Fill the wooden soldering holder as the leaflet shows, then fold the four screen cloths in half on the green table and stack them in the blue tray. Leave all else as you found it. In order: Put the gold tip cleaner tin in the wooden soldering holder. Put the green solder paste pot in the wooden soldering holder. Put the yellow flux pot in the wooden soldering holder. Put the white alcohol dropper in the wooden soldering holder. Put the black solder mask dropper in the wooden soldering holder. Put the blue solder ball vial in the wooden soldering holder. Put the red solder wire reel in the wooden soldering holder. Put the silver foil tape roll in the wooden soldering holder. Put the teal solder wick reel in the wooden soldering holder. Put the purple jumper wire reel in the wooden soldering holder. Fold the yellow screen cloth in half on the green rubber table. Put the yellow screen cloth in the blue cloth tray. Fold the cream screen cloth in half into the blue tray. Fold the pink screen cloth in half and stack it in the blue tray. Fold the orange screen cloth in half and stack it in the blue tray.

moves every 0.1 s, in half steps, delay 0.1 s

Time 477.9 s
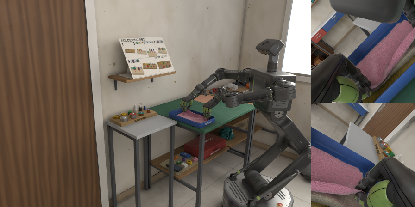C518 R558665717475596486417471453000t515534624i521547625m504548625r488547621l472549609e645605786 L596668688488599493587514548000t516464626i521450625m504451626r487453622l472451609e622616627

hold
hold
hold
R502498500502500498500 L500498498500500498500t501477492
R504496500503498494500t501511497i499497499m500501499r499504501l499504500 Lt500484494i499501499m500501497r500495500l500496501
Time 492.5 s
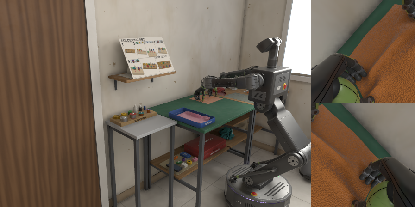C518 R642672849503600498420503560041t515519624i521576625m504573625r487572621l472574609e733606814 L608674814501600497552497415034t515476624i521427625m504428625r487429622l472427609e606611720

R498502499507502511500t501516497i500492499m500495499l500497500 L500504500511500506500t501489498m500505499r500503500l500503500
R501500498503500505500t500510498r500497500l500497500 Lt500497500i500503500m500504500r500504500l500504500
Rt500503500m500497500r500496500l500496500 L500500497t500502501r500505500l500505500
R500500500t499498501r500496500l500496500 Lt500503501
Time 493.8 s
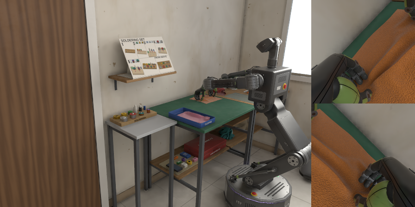C518 R642672849498600502421497561023t515530623i521569625m504566625r488562621l472564609e735607814 L608675815499600502552502415018t516467623i521432625m504435625r488439622l472437609e605612718

R506502492502500501500t501513496i500491498m500495498r500499500 Lt501489497i500508499m500504499
R506502492503500502500t501513496i500492498m500495498r500498500l501498500 L498502499t501488496i500507498m500504499r500501500
R503502492m500496499 Lt501489496i500506498m500504499r500502500l500502500
R503500492i500496499m500497500r500498500l500498500 Lt500493498i500504499r500502500
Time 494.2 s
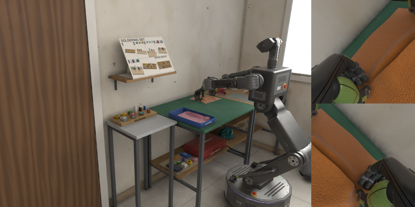C518 R642673848496600503421495561005t516542620i521561624m504562624r488561621l473563609e737607815 L607675815499600502552502415001t516457620i521441623m504440624r488440622l472438609e605612719

R505500494m500497500 L500500500t500497500
R504502495m500497500l500499500 Li500502500m500502500r500502500l500502500
Rt500504499i500496499m500496499r500499500l500498500 Lt500498500i500502500m500502500r500502500
L500502497t500497499i500503500m500503500r500503500l500502500
Rr500498500 Ll500502500
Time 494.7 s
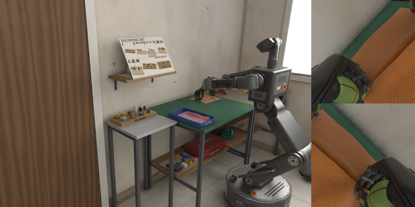C518 R643672848496600503421495561003t516543620i521560624m504561624r488559621l472560609e737607815 L607675816499600502552503415000t516454620i521443623m504443623r488443622l472441609e605612719

Rt500504499i500495499 Lt500497499i500503499m500503500
Li500503499r500501500l501502500
Rm501496499l500499500 Lt501496499m500502500r500501500
Rr500499500 Li500504499m500502500r500502500
Rt500503499 Lm500503500l500501500
Rt500502500i499496500 Lt501495498
R502500497t499500500i499498500m500498500r500501500l500501500 L502502494t500498499i499502499m500501500r500499500l499499500
R502496497t499490502i500506501m500507501r500510501l499509501 L502496494t499511502i500493501m500491501r500491501l499490501
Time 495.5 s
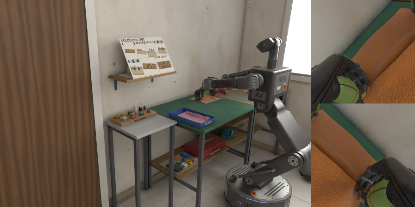C518 R643672848496600503421495561003t516541621i521560625m504559624r488558622l472560609e737607815 L607675815499600502552503414000t516454620i521443624m504444624r488445622l472443609e605612719

R501494498t499477503i500516501m499517501r500515501l500517501 L502492494t499526504i500483502m500480501r500479500l499481501
R501488498t499474503i500519501m500516501r500517500l501519500 L502488497t499531504i500478502m500477501r500476499l500478500
R500486500t499478501m500514500l501514499 L502486497500498500500t500526502r500484499l501485499
R500488500498500499500t500489500m500507500r500509499 L501488496502496501500t500517500l501492499
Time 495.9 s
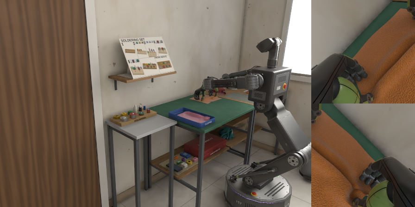C518 R643671848497600503421496561047t515516624i521578626m504577625r487575622l472580610e738606815 L608674815499600502552502415047t515484625i521422626m504422625r487421622l472420610e605611718

R498492499t500497500 L501492496502496501500t500504500r500498500
R498494499 Lt500499500
R500496500 L502498497t500497500
Rr500501500
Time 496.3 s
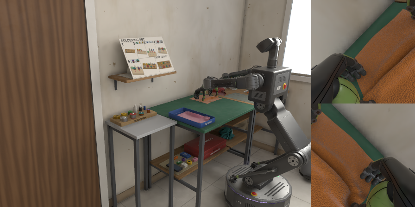C518 R643670848497600502421497561052t515513624i521580626m504580625r487580621l472582610e737606815 L608673815498600502554503416053t515488624i521420626m504420625r487420622l472418610e605611718

R500498500 L501498496
R500498500 L501498496
R500498500 L501498496
hold
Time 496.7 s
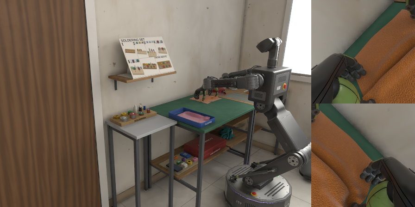C518 R643670849497600502421497561052t515513624i521580626m504580625r487581621l472582610e737606815 L608673814498600502554503416052t515487624i521420626m504420625r487420622l472418610e605611718

R501500498 L501500498
R500502497 L501502498
R500502497 L501502498
R502502497 L500502497
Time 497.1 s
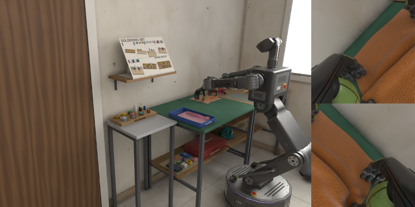C518 R642671849497600502421497561052t515513624i521580626m504580625r487581621l472582610e736606815 L608674815498600502554503416052t515487624i521420626m504420625r487420622l472418610e605612718

R502502497 L501502496
R501504498 L501504496
R500502497
hold
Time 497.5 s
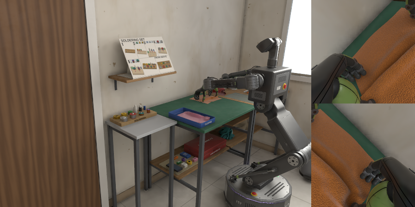C518 R643672849497600502421497561052t515513624i521580626m504580625r487581621l472582610e736606815 L608674814498600502554503416052t515487624i521420626m504420625r487420622l472418610e605612718

hold
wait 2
R498496503496502492500 L500498500t500505500i500494499m500495500r500495500l500495500
R493492505491502485500 L499498502500498500500t500506500
R491488505490502484500 L496496502t500507500i500496500r500496500
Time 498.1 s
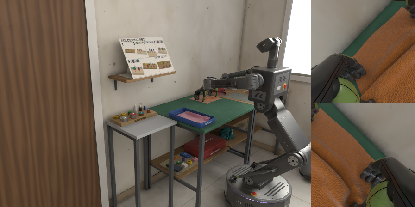C518 R642671850503600499421503562052t515513624i521580626m504580625r487581621l472582610e733606814 L608674815498600502554502416058t515489624i521416625m504416625r487416622l472413610e605612719

R491488508488502483500 L497496500501498498500
R491490508487502484500 L499498502
R492492504488500486500 L499500502500498500500t500499500
R497498500 L500500500
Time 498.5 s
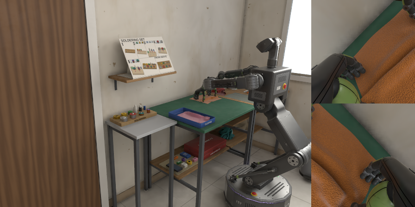C518 R641670851513599490423517561052t515513624i521580626m504580625r487581621l472582610e722605811 L607674815499600502555502417065t515495624i521415625m504415625r487414622l472412610e606612719

R500500497 L501502498t500497500
R502502497 Lt501496500
R501502498 L500504497
L498504499t501495500
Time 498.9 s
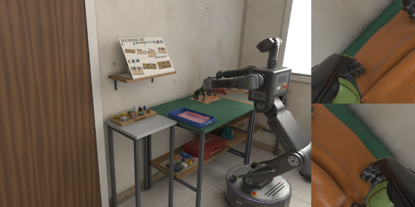C518 R641670851515598489423519561052t515513624i521580626m504580625r487581621l472582610e721606810 L607675815499600502555502417064t514494624i521415626m504415625r487414622l472412610e606612719

hold
Lt501494501
hold
Rt500495500i500507500m500507500r500506500l500506500 Lt501500501i500494500m500493500r500493500l500494498
R500500500t500491500i501512499m500512500r500509500l501507500 Lt501513500i500482500m500481500r500482500l500486494
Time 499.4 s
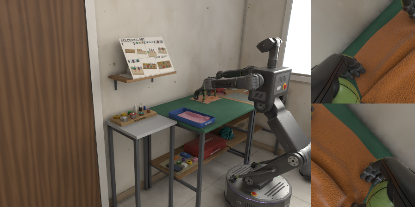C518 R641671851515598489423519561052t515513624i521580626m504580625r487581621l472583610e721606810 L607674815499600501555501417065t515494625i521414626m504415625r487414622l472412609e606612720

R498502503500502500500i501514499m500512500 L499504502502498501500t501516499i500484500l500487494
R495504506i501513499m500511500l500503499 L498504503t501518497l500493497
R493504505500502503500i500511499m500509500 L497504500t501515495l500499500
R493504505m500509500 L496502502502498501500t500510496i500499500l500499500
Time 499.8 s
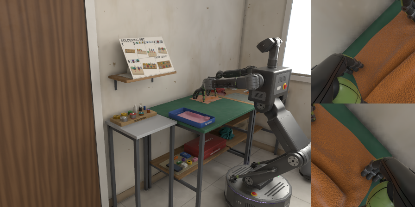C518 R640670852514598489423518562069t515505624i521588625m504588625r487590621l473589609e720606810 L607675816499600502556502417096t516508624i521398625m504397625r487397622l472398604e607612720

R495504506 L495502503t500505497
R492504507502500501500i500506500 L495500503502498501500t500500499
R492504507i500505500 L495500503t500497501
R495504506502502501500i500503500m499505501 L496502505500498500500t500494503
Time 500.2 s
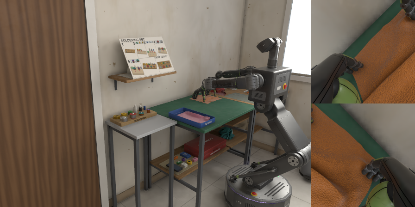C518 R638670854512599490423516562073t515504624i521593625m504592625r487590621l472591609e717607809 L605675817498600502557503418096t516515621i521398625m504396625r487397622l472399604e608613721

R495504506 L496504505500498500500t500491503
R495504506i500502500m499503501 L495504503t500488504
R495506506500502500500i500501500 L495504503502498501500t500488503
R496506505502502501500i501500500m500504501 L493504502t500489503
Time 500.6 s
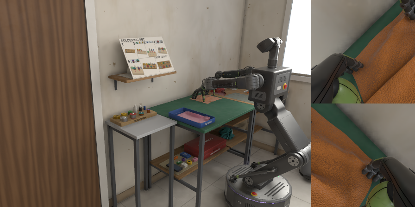C518 R636671855511599490424515563072t515504624i521592625m504590625r487590621l472591609e715607807 L605675818499600502558502419096t515513622i521398625m504397625r487397622l472399604e609613722

R496504505i500501500 L493504502502498501500t500490502
Ri500501500 Lt499491502
R500504500 Lt499493501
hold
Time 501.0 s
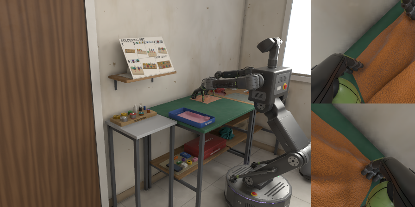C518 R636671856511599491424514564070t515504624i521590626m504589625r487590621l472591609e714607807 L604675819499600502559502419096t515511623i521398625m504396625r487397622l472399604e609613723

Ri500501500
Rm500506501
Rm500507501
L498504499500500500500
Ri500500499 L497502500496498499500
L496498502492498497500
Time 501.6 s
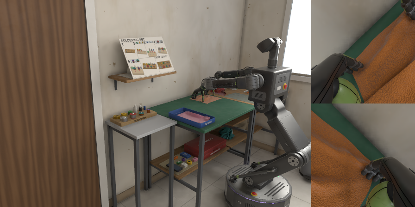C518 R636671856511599491424514564070t515504624i521590625m504588625r487590621l472591609e714607807 L604675819500600500560500420096t515508623i521398625m504396625r487397622l472399604e610613723

L496498502489500494500
Ri500499500m499508500 L496500502491500493500t500501501
Ri500499501m499509500 L495502503t500503501
L492504504497500498500t500503500
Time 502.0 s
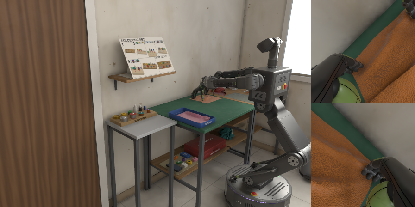C518 R636671856511599491424514564070t515504624i521590625m504589625r487590621l472591609e714607807 L603674820503600495559494420095t515509624i521398625m504400625r487397622l472399604e612612726

L491506505
L489506507m500494501
L489504507m500491501
L488504508m499488500
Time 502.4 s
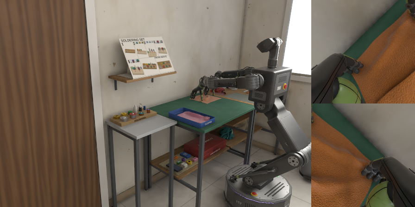C518 R636671856511599491424514564071t515504624i521590626m504590625r487590621l472591609e714607807 L602674821504600495559494420093t515509624i521398625m505405626r487397622l472399604e615612728

L488506508m499486499
L488506508m499486499
Rm500507501 L489504507m499486499
L489504507m499487498
